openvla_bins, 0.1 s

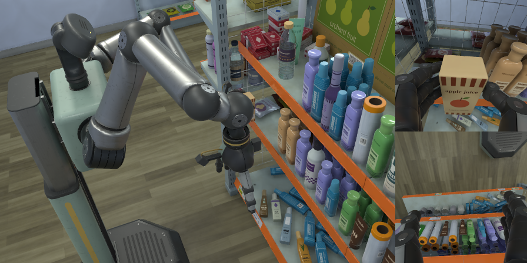R 101 131 974, 10 75 66, -33 -60 73, 126, tips 0 -75 145, 23 74 147, 0 74 147, -23 74 147. L 215 -123 1694, 92 0 39, 31 59 -74, 50, tips 0 35 145, 23 -33 146, 0 -33 146, -23 -33 146. Camera 1240, -10 -75 -66

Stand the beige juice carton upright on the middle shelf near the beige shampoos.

128 128 128 128 128 128 255 128 128 128 128 128 128 128 128 128 128 128 128 135 140 139 128 129 129 72 128 128 128 128 128 128 128 128 128 128 128 128
